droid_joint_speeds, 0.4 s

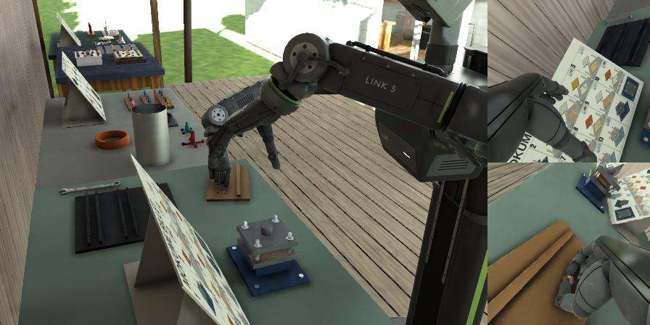R joints 77 51 -94 79 122 -62 -76, 525 -223 6, -1 0 -100, -3 100 0, 4, tips 14 26 90, 15 49 91, 6 36 57, -8 35 51, -18 34 46. L joints 131 61 -111 99 101 -67 18, 538 271 312, 0 0 -100, -94 34 0, 81, tips 13 10 103, 18 -89 104, 3 -90 105, -11 -90 102, -24 -88 86. Torso joints 688. Base. Camera 641 927 619, -13 -90 -42, -99 15 0

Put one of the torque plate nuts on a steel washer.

[0.16, -0.07, 0.04, 0.20, -0.08, -0.01, 0.36, 1.00, 0.000, 0.000, 0.000, 0.000, 0.000, 0.000, 0.000, 0.000, 0.000, 0.000, 0.000, 0.000, 0.000, 0.000, 0.000, 0.00, 0.00, 0.00, 0.00, 0.00, 0.00, 0.00, 0.00, 0.000, 0.000, 0.000, 0.000, 0.000, 0.000, 0.000, 0.000, 0.000, 0.000, 0.000, 0.000, 0.000, 0.000, 0.000, 0.000, 0.000, 0.000, 0.000]
